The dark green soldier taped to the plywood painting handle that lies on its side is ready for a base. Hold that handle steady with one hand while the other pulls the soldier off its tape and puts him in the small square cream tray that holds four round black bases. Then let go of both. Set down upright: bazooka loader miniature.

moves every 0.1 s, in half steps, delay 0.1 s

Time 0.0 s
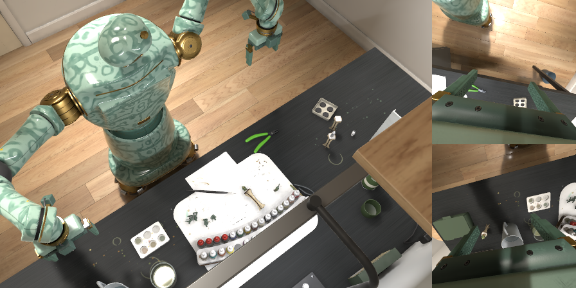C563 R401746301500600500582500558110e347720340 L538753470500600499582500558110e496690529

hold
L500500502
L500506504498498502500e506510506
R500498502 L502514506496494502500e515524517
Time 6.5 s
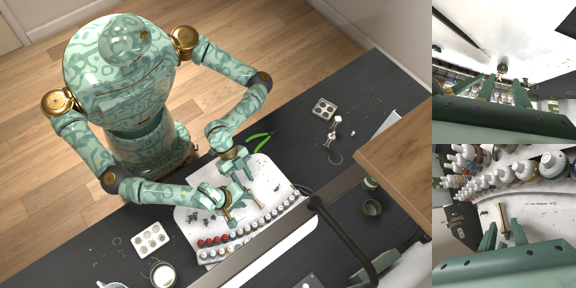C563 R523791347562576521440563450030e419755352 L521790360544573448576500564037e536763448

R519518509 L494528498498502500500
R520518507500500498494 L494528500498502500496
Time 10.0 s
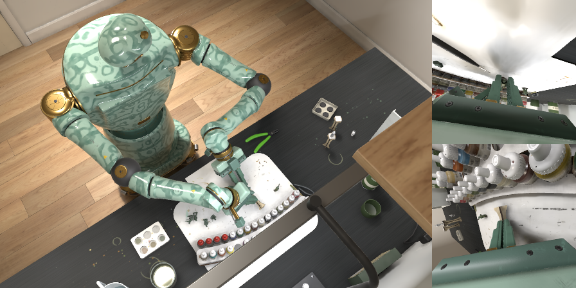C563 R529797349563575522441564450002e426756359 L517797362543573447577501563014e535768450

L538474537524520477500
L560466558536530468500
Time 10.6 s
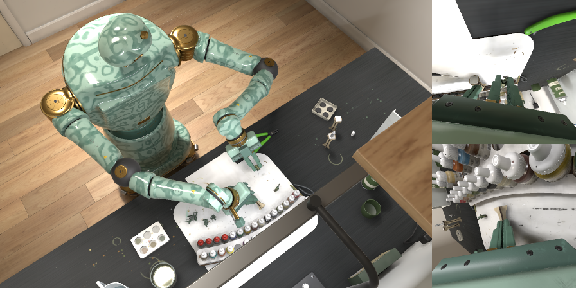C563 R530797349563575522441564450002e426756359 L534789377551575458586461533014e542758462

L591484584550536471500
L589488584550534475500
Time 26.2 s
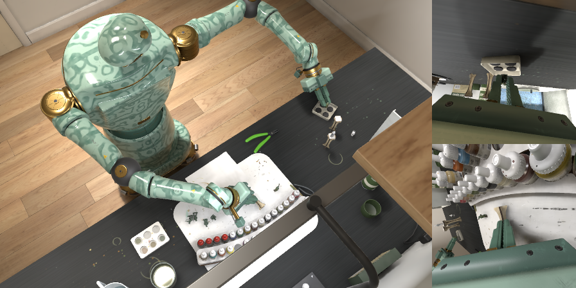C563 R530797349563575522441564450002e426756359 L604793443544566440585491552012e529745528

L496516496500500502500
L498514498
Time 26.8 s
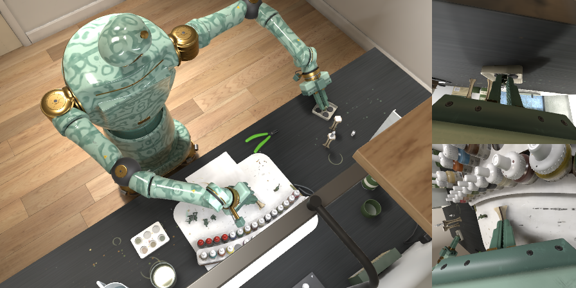C563 R530797349563575522441564450002e426756359 L603798443543567439585493552012e530745527

hold
hold
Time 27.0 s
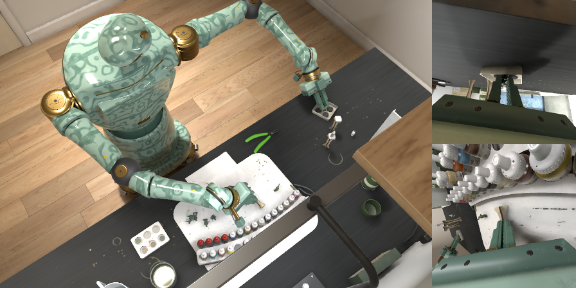C563 R530797349563575522441564450002e426756359 L603798443543567439585493552012e530745527

R498498500500500500514 L498498500500500500518
hold
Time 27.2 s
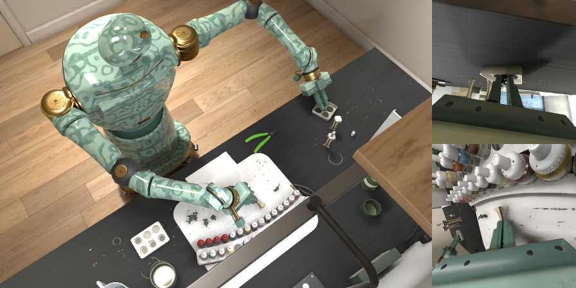C563 R530797349563575522441564450003e426756359 L603798443543567439585493552012e530745527

hold
hold
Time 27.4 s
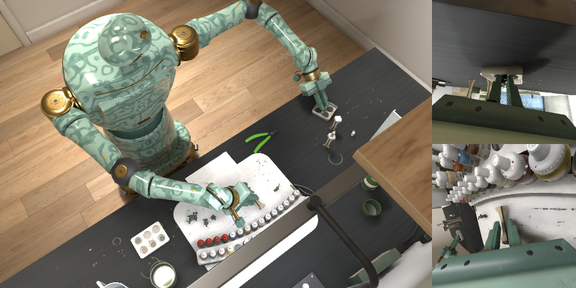C563 R529797349563575522441564450016e426756359 L603798442543567440585493552012e530745527

hold
hold
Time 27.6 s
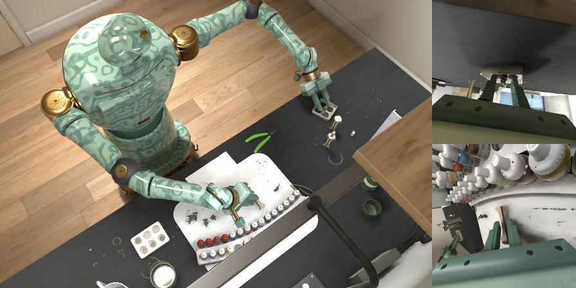C563 R529797349563575522441564450016e426756359 L603798442543567439585493552030e530745527

R498498502500500500503 L498496502500500500503
R492490499 L496488506
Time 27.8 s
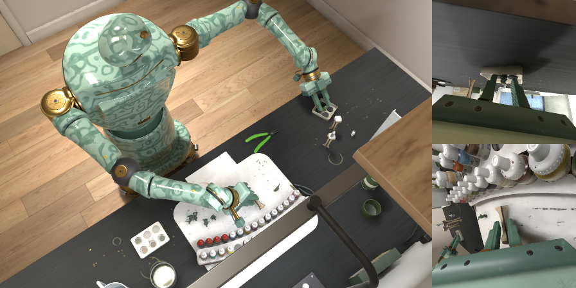C563 R529797349563575522441564450017e426756359 L603798442543567440585493552033e530745527

R484480495500500500506 L493476512500500500506
R469464490 L487456517
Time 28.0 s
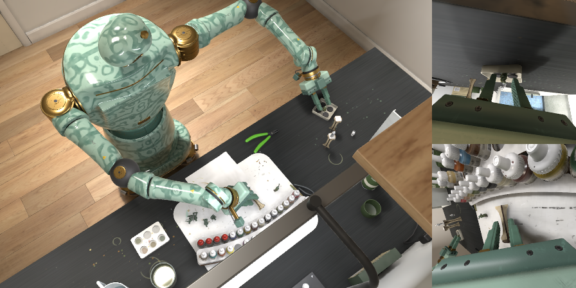C563 R529795349563575522441564450025e425756358 L603797443543567440585493552039e530745528

R457450487500500500511 L480438525500500500511
R449438485 L478426529e474502530
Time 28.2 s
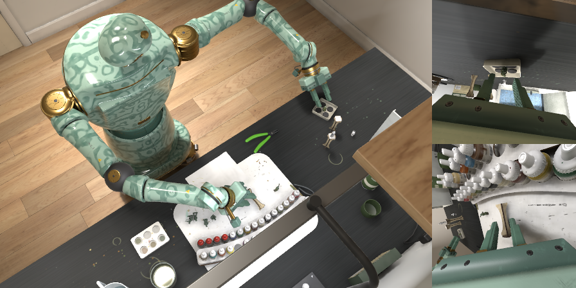C563 R525791348563575521441564450036e421755354 L601791445543567440585493552050e528744530

R447436484500500500506 L478424531500500500506
R457448487 L480440525
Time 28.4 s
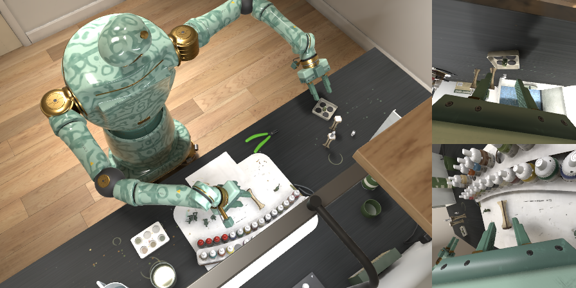C563 R519784346563575521441563450042e415753349 L599783449543567440585493553056e525744533

R468462492 L487458517
R484480497 L493478510
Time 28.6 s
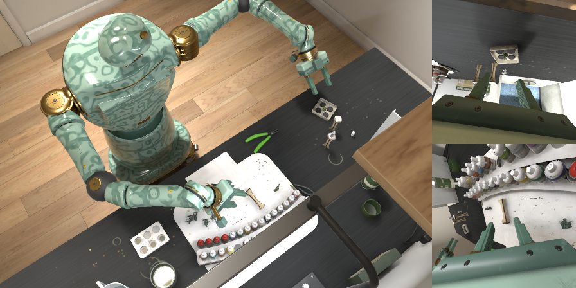C563 R515779344563575521441563450042e410751345 L597777451543567440585493553056e523744536

hold
L500498500
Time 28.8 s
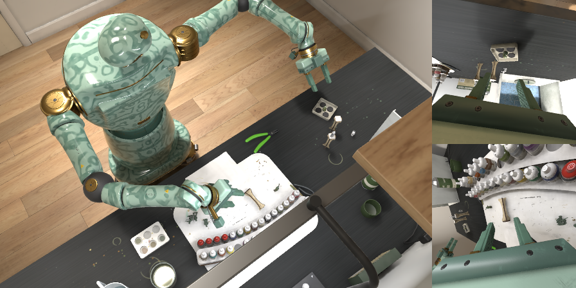C563 R514778344563575521441563450042e409750344 L596776452543567440585493553056e522744537

hold
hold
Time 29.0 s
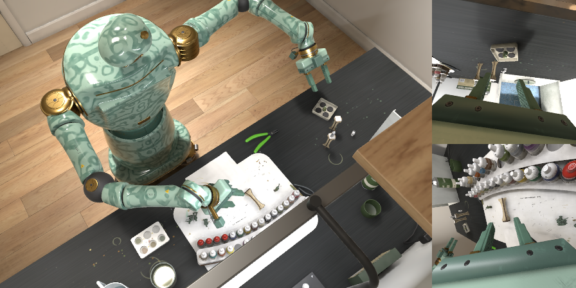C563 R514778344563575521441563450042e409750344 L597776452543567440585493553056e522744537

hold
R498500500
R498500498
hold
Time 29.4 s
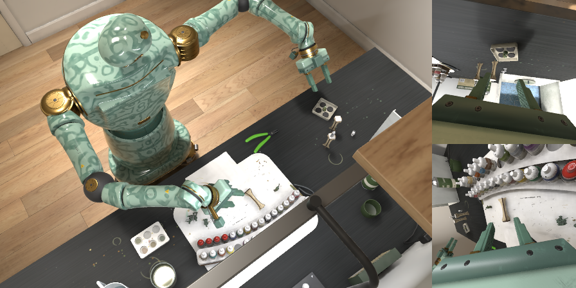C563 R514778344563575521441563450042e409750344 L597776452543567440585493553056e522744537

hold
hold
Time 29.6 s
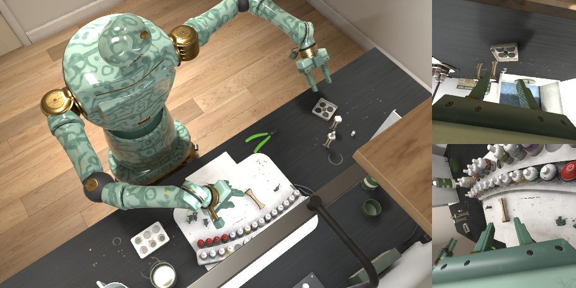C563 R514778344563575521441564450042e409750344 L597776452543567440585493553056e522744537

hold
hold
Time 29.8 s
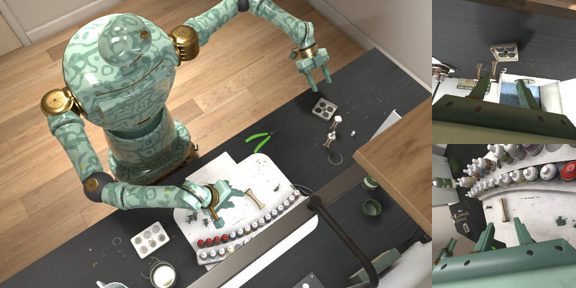C563 R514778344563575521441564450042e409750344 L597776452543567440585493553056e522744537

hold
hold
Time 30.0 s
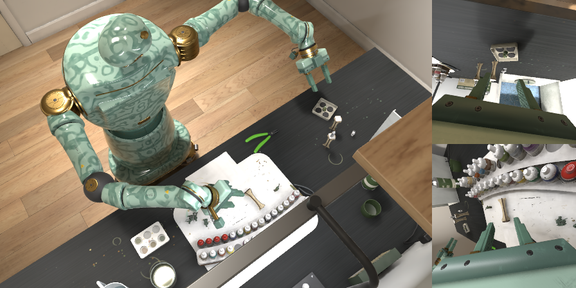C563 R514778344563575521441563450042e409750344 L597776452543567440585493553056e522744537

hold
hold
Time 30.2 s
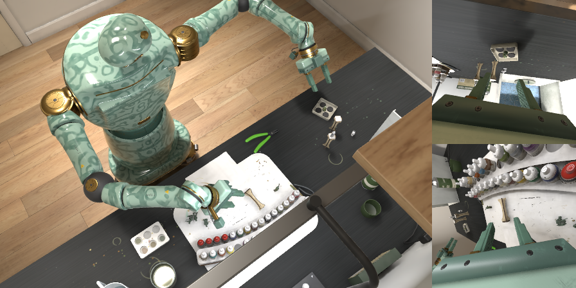C563 R514778344563575521441563450042e409750344 L597776452543567440585493553056e522744537

done
